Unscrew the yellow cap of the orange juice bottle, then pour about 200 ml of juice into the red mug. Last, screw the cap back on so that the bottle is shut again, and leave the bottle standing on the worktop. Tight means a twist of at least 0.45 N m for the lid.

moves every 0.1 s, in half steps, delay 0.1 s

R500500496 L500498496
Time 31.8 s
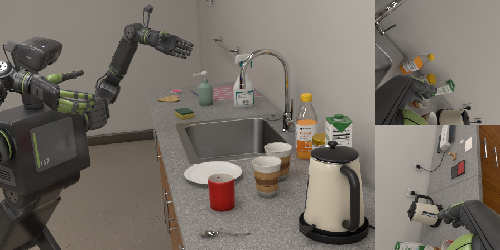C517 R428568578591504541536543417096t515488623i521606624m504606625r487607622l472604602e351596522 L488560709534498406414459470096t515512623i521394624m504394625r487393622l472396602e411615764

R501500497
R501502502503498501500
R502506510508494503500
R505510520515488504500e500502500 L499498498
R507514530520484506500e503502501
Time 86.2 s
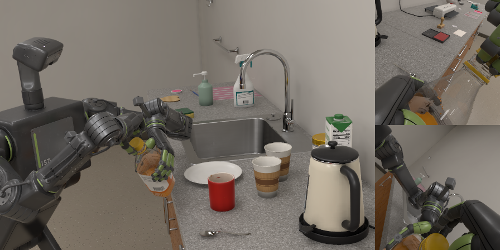C517 R457610574527582550507446584033t515523624i523569625m506572625r490543556l478541551e387627535 L463636587450569447422491562049t514486624i521420625m504424630r487419622l473414610e484637694

R495496498499498503500
R496502502498498505500 Lt505448479r501507499
R500508504 L498496501503500496500
R501512506499500503500 L498494501
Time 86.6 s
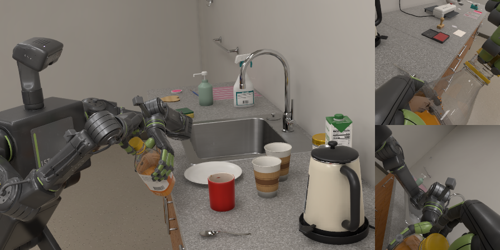C517 R456610574525583550507447584033t515523624i523569625m506572625r490543556l478541551e387627535 L463635587451569447422492562049t514486624i521420625m504424630r487419622l473414610e484637694

R501512506
R501512506
hold
hold
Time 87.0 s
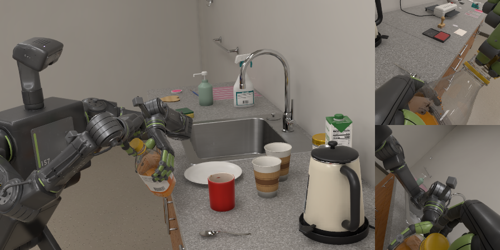C517 R457611575525583550508446584033t516523624i523569625m506572624r490543556l478541551e387627535 L463636587451570448422491562049t513486624i520421625m504424630r487419622l473414610e484637694

hold
R500508504504522514500
R500508504511544528500t500517496m500494499
R498508501519564540500
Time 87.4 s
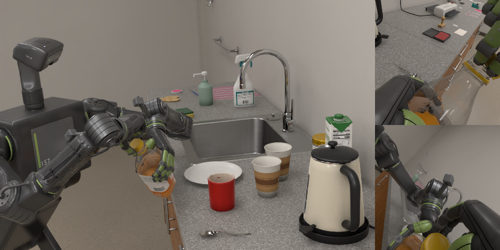C517 R457611575524583550525445580033t515523624i523569625m507573625r490543556l478541551e384630533 L463636587450569447422491562049t513486624i520420625m504424630r487419622l473414610e484637694

R498502501522578547500
R498502501524584551500t502515497m499491498
R498502501526586550500e432468464
R500502500526586550500
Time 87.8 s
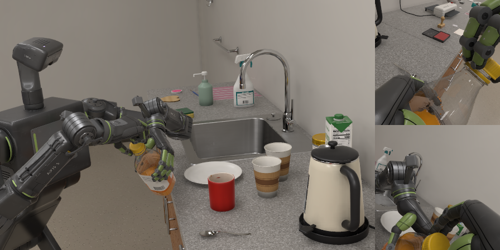C517 R457611576524583550580454539033t515524624i524570625m506573626r490543556l478541551e370628525 L463635587451570448422491562049t514486624i520420625m503424630r487419622l473414610e484636693

R500502500525584548500
R500502500523584549500
R500504500524584551500
R500502500524586551500
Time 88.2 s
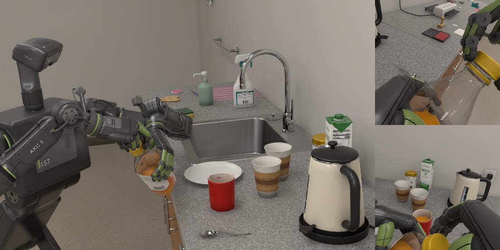C517 R457612576524583550596486478033t515523624i524570625m506572626r490543556l478541551e366615523 L463635587451570448422491562049t513486624i521420625m503424630r487419622l473414610e484636693

R500502500525586552500
R500504500525586552500
R500504500524586551500
R498504501522586552500
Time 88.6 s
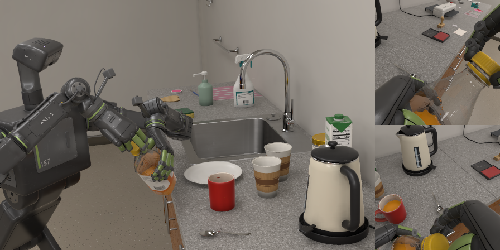C517 R458612576524582551563527427033t515523624i524569625m506572626r490543556l478541551e376601529 L463635587451570448422492562049t513486624i521420625m503424630r487419622l473414610e484636693

R498504501522584552500e547426549
R497504499520574546500e528418546
R495502498515562537500t501513498i499494499m500494498e513422542
R495502498508538523500t501505499i500498499m500498499
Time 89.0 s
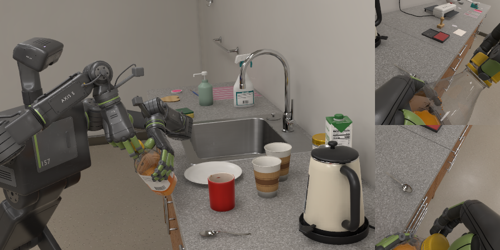C517 R458612576524583551507551414033t514523624i523569625m506572626r490543556l478541551e382586538 L463636587451570448422492563049t512486623i521421625m504424630r488419622l473414610e484637693

Rt500499500i500501500m500501500
Rt500497500i500503500m500503500
Rt500496500i500505500m500505500
Rt500496500i500506501m500505500r500500503l501498502
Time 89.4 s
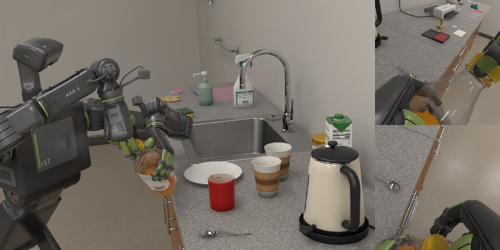C517 R458612575524583550499552415041t515518624i524572625m506575626r490543556l478541551e383584539 L463635587451570448422492562049t512486623i521421625m504424630r488419622l473414610e484636693

Rr500500504l500498505
Rr500496505l501498505
R496498502499498498500t500496500i500504500m500503499r500498505l500500502 Lt508447480i499528494r500507499
R496498500494480487500i500504500r500500503l500500502
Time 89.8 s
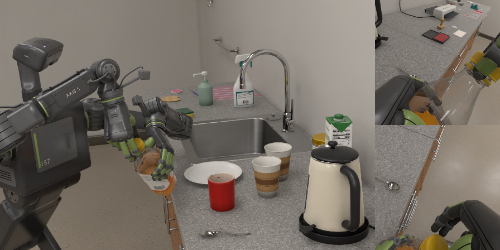C517 R458612576524583550500552414048t515515624i524577626m506579626r490540562l479539556e383584539 L463635587451570447422492562049t513486624i521421625m504425630r488419622l473414610e484636693

R497498499488458475500t500498500r500501503l500500502
R496496497482438462500r500500502e455524461
R495496498478424453500t500501500r500499503l501500502
R495496498476418449500r500499501
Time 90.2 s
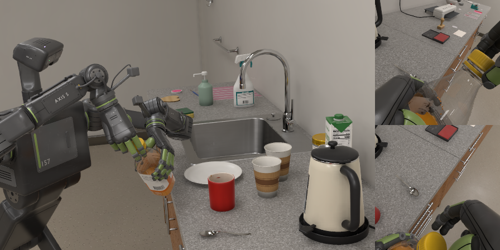C517 R458612575524583550547535419053t515513624i524580625m506581625r490541565l479539558e374590531 L463635587451569447422492562049t515486624i520421625m504425630r487420622l473414610e484637693

R496496500476416449500r500500501
R497496499473416448500l500500501e446568461
R497498499473416448500
R497498499476418449500
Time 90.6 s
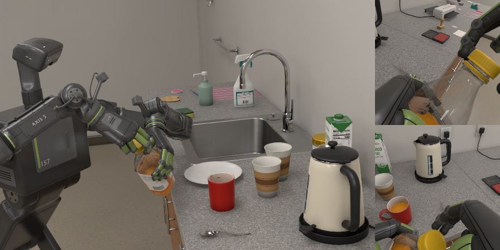C517 R458612575524583550592496462052t515513624i524580626m506581625r490541566l479539559e363604523 L463635587451570447422492562049t515486624i520421625m504425630r487420622l473414610e484636693

R497498499478422453500 Lt505447480
R497496499478424453500
R498496501478426453500e534594511
R498498501480430457500e558606526
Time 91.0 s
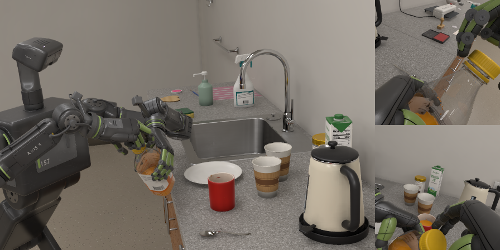C517 R457611575524583550590462519052t515513624i524580626m506581625r490541566l479539560e364620522 L463635587451570448422492562049t515486624i520421625m504425630r487420622l473414610e484636693

R498502501480438463500
R498500501485454472500
R496496502493476486500
hold
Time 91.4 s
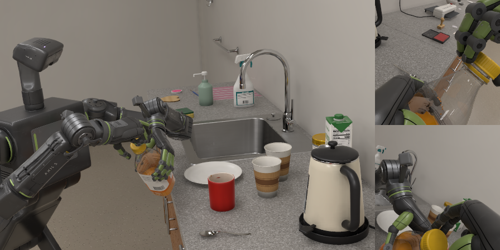C517 R458612575524583550569449551052t515513624i524580626m506581625r490541566l479539560e372630527 L463635587451570448422492562049t514486624i520421625m504425630r487420622l473414610e484637693

Lt504447480i501528494
hold
hold
hold
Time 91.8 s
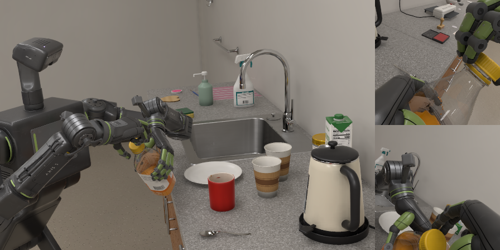C517 R457612575524583550569449551052t515513624i524580626m506581625r490541566l479539560e372630527 L463635587451570448422492562049t513486624i521421625m504425630r487419622l473414610e484637693

R498500501
hold
hold
R498498501
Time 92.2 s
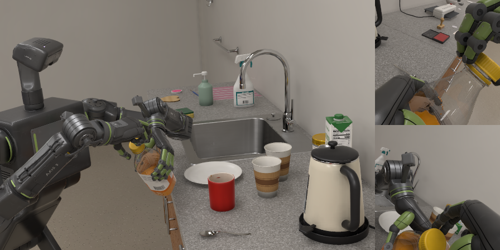C517 R458612575524583550569449551052t515513624i524580626m506581625r490541566l479539560e372630527 L463635587451570448422492562049t513486624i521421625m504425630r487419622l473414610e484637693

hold
Rt500503500i500498500m500497500
R496492506497502499500t501505500m500498500
R494486510496502497500t500503500i500496500m500497500
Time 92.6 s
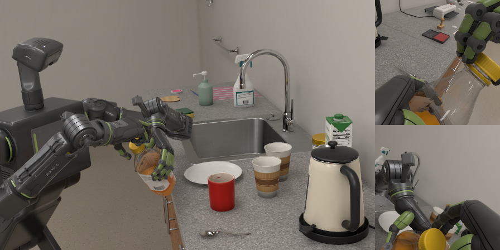C517 R458612575524583550569449551048t515515624i524578626m506579625r490541566l479539560e372630527 L463635587451570448422492562049t513486624i521421625m504425630r487419622l473414610e484637693

R493488508498502496500t500504500i500495500m500495500
Rt500504500i500495500
Rt500504500i500495500m500495500
Rt500504500i500495500m500495500
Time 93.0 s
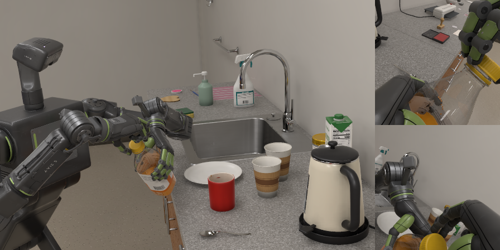C517 R457610576526583549569449551038t515520624i524573626m506574625r490541566l479539560e372629526 L463635587451570448422492562049t513486624i521421625m504425630r487419622l473414610e484637693

Rt500504500i500494500m500495500
Rt500499500i500499500m500498500
Rt500506499i500497499m500498499r500500499l500500499
Rt501514497i499495498m500496498r500500497l500500497
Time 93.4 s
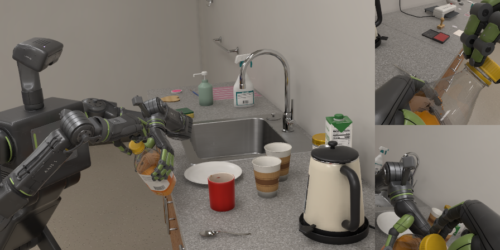C517 R457610576526583549569448551036t515520625i524570626m506571625r490541566l479539559e372629526 L463635587451570448422492562049t513486624i522421625m504425630r487419622l473414610e484637693

Rt501519496i499492498m500493498l501500497
R498498501501502502500m500493498r500500497
R498498501505518511500t501517496i499491498m500492498r500500497l501501498
R498496501510538522500l501501498
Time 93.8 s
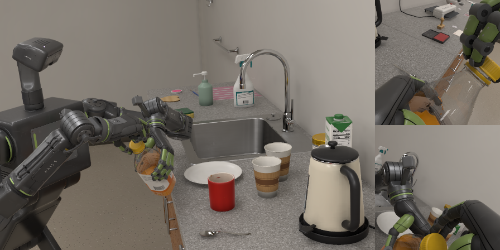C517 R457610576526583549573450546033t515522624i524570625m506571625r490541562l479539556e371629526 L463635587451570448422492562049t513486624i521421625m504425630r487419622l473414610e484637693

R496496502518556534500r500500497l500500498 Lt506447480
R496498502523570540500r500500497l500500498
R496498502525576544500
R496496502525576544500t503517496r500501497l500501498
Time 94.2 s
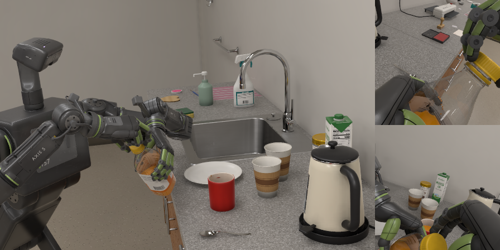C517 R457611576526583549596471499033t514522624i524570625m506571625r490540559l479540553e365620523 L463635587451570448422492562049t513486624i522421625m504425630r487419622l473414610e484637693

R498496501521568541500
R501496502517556532500
R498498501511534519500m499491497r499501499l500501499
hold
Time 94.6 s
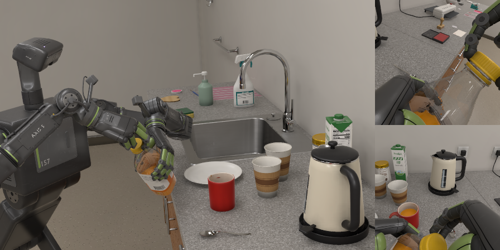C517 R457611576526583549591496459033t514523624i524570625m506572625r490542557l478541552e368610524 L463635587451570448422492563049t513486624i522421625m504425630r487419622l473414610e484636693

hold
hold
R498496501
R498496501502508504500t505527492i498485496m500485495r500501500
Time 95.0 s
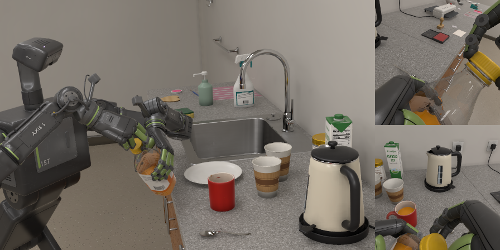C517 R457611576525583549591496459033t514523624i524570625m506572625r490542557l478542551e368610524 L463635587451570448422492563049t513486624i522421625m504425630r487419622l473414610e484636693

R498496501506524513500t507542482i497477493m500478491 Lt507447480i499528494
R498496501513540523500t507547477i497474491m499475489
R499498503515550528500t507548476i496473490m499475488
R499498503517556532500m499474488
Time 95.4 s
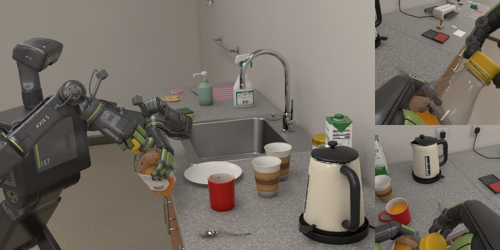C517 R457610576526583549577513438031t514524624i525569625m505571625r490543557l478542551e372604527 L463635587451570448422492563049t514486624i521421625m504425630r487419622l473414610e484636693

R498498501517558532500r500500499
R497498499516554530500
R497498499514548529500
R497498499510536522500e519464522
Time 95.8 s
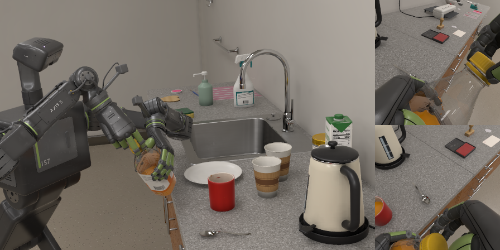C517 R457610576526583550542537417030t515524624i523570626m502570625r490543556l478542551e380597532 L463635587451570448423492563049t514486624i521421625m504425630r487419622l473414610e484637693

R497498499502518510500
R496496500499506503500
hold
hold
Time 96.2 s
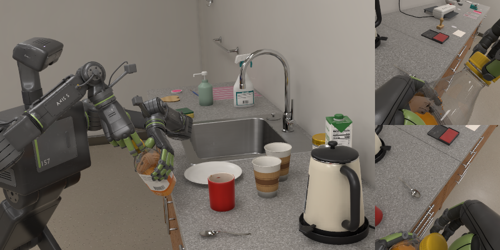C517 R457610576525583549533540415030t516525624i523570626m502570625r490543556l478542551e381593534 L463635587451569448423492563049t514486624i521421625m504425630r487419622l473414610e484637693

R497498499504520509500e503474512
R497498499510540522500t505546477i497471489e508448527
R498498501514554531500e512434539
R498498501516558534500e515434546
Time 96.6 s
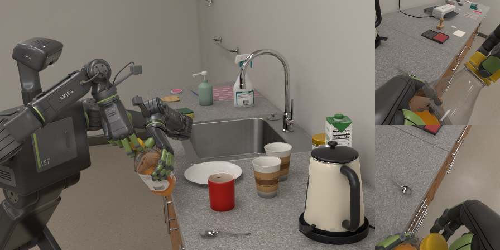C517 R458611576526583549506550413030t514524624i523570626m502570625r490543556l478542551e382585538 L463635587451570448423492563049t513486624i521421625m504425630r487419622l473414610e484637693

R496498500515556533500e515442546
R495498498514548529500e516456543
R495496498508528516500t514547477i498474490m503473487 Lt509447480
R496496500503512505500
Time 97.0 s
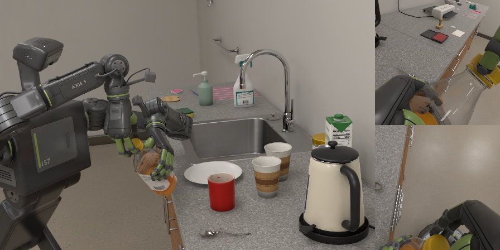C517 R458611576526583549469555423029t505525623i524566625m505571625r490543556l478542551e384576546 L463635587450569448423493563048t512486624i522421625m504425630r488419622l473414610e484637693

Rt518547477i496476490
hold
R496498500501502502500t518547477i493476490m495473488
R496498500504514509500e506484517
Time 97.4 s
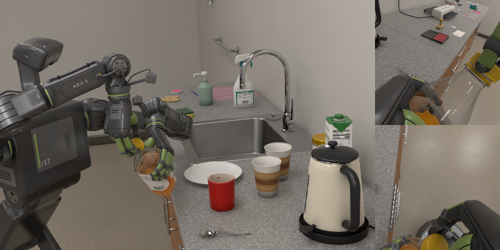C517 R458611576526583549467556424030t506524623i525567625m508571625r490543556l478542551e385576546 L463635587451569448423493563048t513487624i522421625m504425630r488419622l473414610e484637694

R496498500508528516500t520548476m497473487e508472532
R496496500511540524500e517476536
R496496500513546527500t522548476
R496498500515544526500t524548475m497472487e528496531
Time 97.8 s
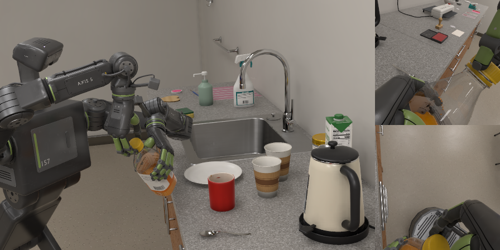C517 R458610576526583549442554439029t503525622i524566625m509572625r490543556l478542551e388572552 L463635587450569448423492564048t513487624i522422625m504425630r488419622l473414610e484636694

R495500498513538523500
R495496498507524514500 Lt510446479
Rt528548475i496476490m492471486
hold
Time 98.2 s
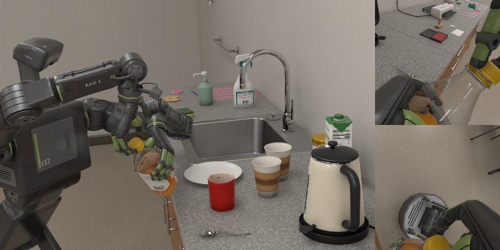C517 R458611576525583549427550453027t500525622i526564625m513571625r490543556l478542551e390572556 L463635587449569449424492564048t513487624i522422625m504425630r488419622l473414610e484636693

hold
R496496500504510505500i493477489m492470485
R496498500506518508500
R496498500506522513500
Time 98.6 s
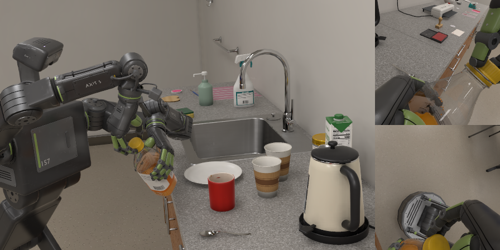C517 R458611576526583549424549457027t501525622i527563624m504571625r490543556l478542551e391572556 L463635587449569449424492564048t513487624i522423625m504426630r488420622l473414610e484636693

R495496498506520513500m501472487e513504514
R495496498504514509500i493477489m504476489 Lt510446479i498525494
hold
hold
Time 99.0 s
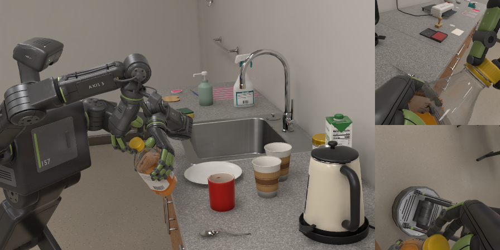C517 R458611576526583549418546465026t501526622i527563624m502570625r490543556l478542551e392572557 L463635587449569449424491564048t514487624i521423625m504426630r488420622l473414610e484636693

Rt522539485i493480492m502480492
Rt509514498i497494498m501493498
Rt500499500i500501500m499501500
Rt502497500i501503500m499502500
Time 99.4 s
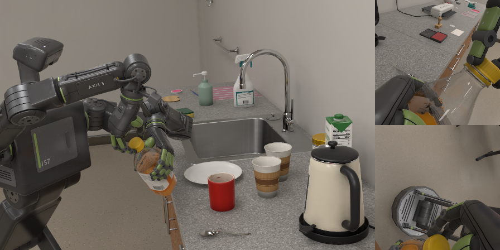C517 R458611576526584549418546465028t498525622i527564625m502572625r490543556l478542551e393572558 L463635587450569448423492564048t514487624i521423625m504426630r487420622l473414610e484636693

Rt503495500i501505500m499504500
Rt509484501i501517500m501516500r500500503l500499501
Rt514483501i498518500m503513500r500499504l501498505 Li500526494m501530488r501507499
Rt513489502i497512500m504506500r500498507l500499504
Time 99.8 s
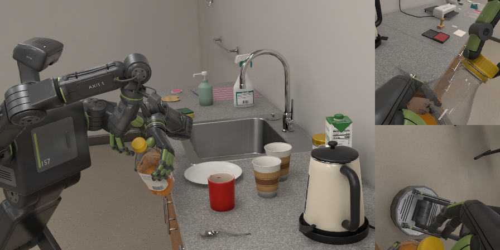C517 R458611576526584549417545466057t508510623i528580625m503584625r490542558l478540553e393573558 L463635587451570448422492562048t517487624i520422624m504427630r487421622l473414610e484636693

Rt507499501i496504500m503499500r500499504l500499503
Rt502504501r500501503l500500502 Lt505446479i501526494
Rt500501500i499503500m501502500r500500502
R494492496498494496500t500499500r500500502l501500502
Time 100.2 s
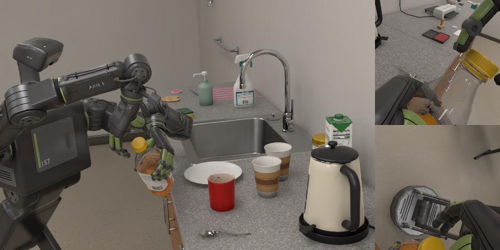C517 R458611576526584549417545466060t514509624i524584625m506584625r490541563l478540557e393573558 L463635587451570447422492562048t517487624i520423624m504427630r488421622l473414610e484636693

R492486493496488491500
R490476487494480487500t501499500r500500502l500500502 Lt504446479r500507498
R486472484492474484500i499500500r500499501 L498494501
R486470484491470482500r500499501l500500501 L505490506499498498500
